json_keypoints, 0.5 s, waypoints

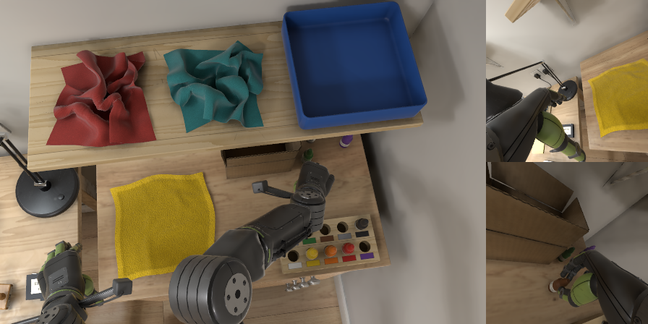R 438 -592 64, 0 0 -100, 61 -79 0, 17, tips 15 31 125, 24 62 126, 6 63 125, -10 40 66, -21 39 59. L 483 -94 178, 0 0 -100, -100 0 0, 96, tips 15 12 123, 21 -106 124, 4 -106 125, -13 -107 122, -28 -104 102. Base. Camera 283 -323 1044, 27 -17 -95, -50 -86 1
{"right": {"points": [438.3, -591.9, 183.6, 427.0, -577.0, 63.7, 449.5, -606.2, 63.6], "thumb": [15.3, 30.5, 124.5], "index": [23.9, 62.3, 125.6], "middle": [6.0, 62.6, 125.4], "ring": [-10.0, 40.3, 65.9], "little": [-21.0, 39.3, 59.5]}, "left": {"points": [483.4, -94.5, 297.9, 425.1, -94.3, 178.0, 541.1, -94.2, 177.8], "thumb": [15.0, 12.0, 123.1], "index": [21.1, -105.6, 124.2], "middle": [3.9, -106.2, 125.3], "ring": [-12.6, -106.9, 121.5], "little": [-28.2, -104.4, 102.2]}, "base": [0.0, 0.0, 0.000]}

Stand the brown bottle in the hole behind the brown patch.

{"right": {"points": [438.4, -592.0, 183.6, 432.3, -583.7, 63.6, 444.5, -599.6, 63.5], "thumb": [14.6, 34.7, 124.3], "index": [23.7, 56.0, 125.5], "middle": [6.0, 54.5, 125.5], "ring": [-10.0, 40.4, 65.7], "little": [-21.4, 39.3, 58.9]}, "left": {"points": [483.5, -94.2, 297.9, 425.3, -94.2, 178.0, 541.3, -94.1, 177.8]}}
